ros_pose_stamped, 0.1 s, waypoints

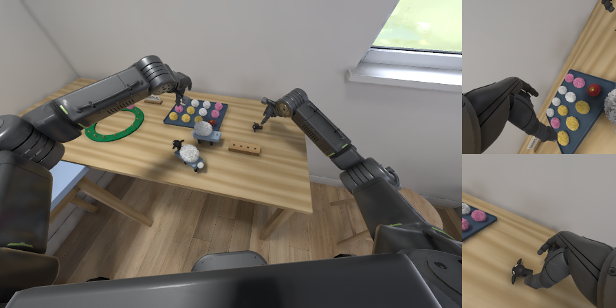R 659 -193 73, 15 36 -92, 94 -34 2, 30, tips 12 10 105, 13 68 106, 5 36 62, -8 34 56, -18 33 50. L 671 130 190, 37 20 -91, -85 47 -24, 49, tips 12 3 105, 12 -81 106, 5 -36 62, -8 -34 56, -18 -33 50. Base. Camera 129 -6 517, 61 -5 -79, -8 -100 0
right_pose: {position: {x: 0.6590, y: -0.1932, z: 0.0734}, orientation: {x: -0.802, y: -0.563, z: -0.167, w: 0.105}}
right_gripper: {position: 0.0297}
right_thumb: {thumb_x: 0.0125, thumb_y: 0.0100, thumb_z: 0.1050}
right_index: {index_x: 0.0125, index_y: 0.0682, index_z: 0.1056}
right_middle: {middle_x: 0.0054, middle_y: 0.0363, middle_z: 0.0620}
right_ring: {ring_x: -0.0084, ring_y: 0.0340, ring_z: 0.0559}
right_little: {little_x: -0.0176, little_y: 0.0329, little_z: 0.0500}
left_pose: {position: {x: 0.6711, y: 0.1295, z: 0.1900}, orientation: {x: -0.513, y: 0.831, z: -0.011, w: 0.214}}
left_gripper: {position: 0.0492}
left_thumb: {thumb_x: 0.0122, thumb_y: 0.0030, thumb_z: 0.1046}
left_index: {index_x: 0.0121, index_y: -0.0812, index_z: 0.1056}
left_middle: {middle_x: 0.0051, middle_y: -0.0364, middle_z: 0.0621}
left_ring: {ring_x: -0.0084, ring_y: -0.0336, ring_z: 0.0560}
left_little: {little_x: -0.0176, little_y: -0.0330, little_z: 0.0498}
base: {forward: 0.0000, left: 0.0000, turn_left: 0.000}

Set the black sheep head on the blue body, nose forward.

right_pose: {position: {x: 0.6584, y: -0.1736, z: 0.0725}, orientation: {x: -0.723, y: -0.673, z: -0.118, w: -0.102}}
right_gripper: {position: 0.0295}
right_thumb: {thumb_x: 0.0125, thumb_y: 0.0097, thumb_z: 0.1050}
right_index: {index_x: 0.0125, index_y: 0.0681, index_z: 0.1056}
right_middle: {middle_x: 0.0054, middle_y: 0.0363, middle_z: 0.0621}
right_ring: {ring_x: -0.0085, ring_y: 0.0341, ring_z: 0.0558}
right_little: {little_x: -0.0177, little_y: 0.0329, little_z: 0.0498}
left_pose: {position: {x: 0.6703, y: 0.1288, z: 0.1893}, orientation: {x: -0.518, y: 0.828, z: -0.012, w: 0.212}}
left_gripper: {position: 0.0485}
left_thumb: {thumb_x: 0.0123, thumb_y: 0.0020, thumb_z: 0.1045}
left_index: {index_x: 0.0122, index_y: -0.0812, index_z: 0.1056}
left_middle: {middle_x: 0.0051, middle_y: -0.0364, middle_z: 0.0622}
left_little: {little_x: -0.0179, little_y: -0.0330, little_z: 0.0484}
base: {forward: -0.0004, left: -0.0003, turn_left: 0.000}
